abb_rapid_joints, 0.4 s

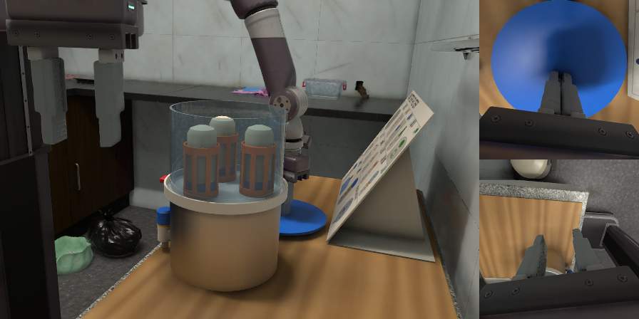R joints 31 27 37 90 0 26 -136, 390 -388 293, 0 0 -100, -97 -25 0, 41. L joints -10 81 29 47 -1 23 -108, 488 115 41, 0 0 -100, 88 -48 0, 6. Torso joints 932. Base. Camera 636 -704 375, -28 92 -27, 95 30 4
T_ROB_R: MoveAbsJ [31.1,27.2,36.7,89.8,-0.1,25.9,-135.6], vmax, fine, tool0;
T_ROB_R: g_MoveTo 40.7;
T_ROB_L: MoveAbsJ [-10.0,81.1,29.3,46.7,-0.7,22.7,-107.9], vmax, fine, tool0;
T_ROB_L: g_MoveTo 6.5;
Set_torso [931.6];
Set_base [0.0,0.0,0.0];

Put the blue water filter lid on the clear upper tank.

T_ROB_R: MoveAbsJ [31.1,27.1,36.7,89.9,0.0,25.8,-135.7], vmax, fine, tool0;
T_ROB_L: MoveAbsJ [-10.0,67.0,33.6,56.7,-0.7,22.4,-107.9], vmax, fine, tool0;
T_ROB_L: g_MoveTo 0.2;
Set_base [-0.1,-0.1,0.0];
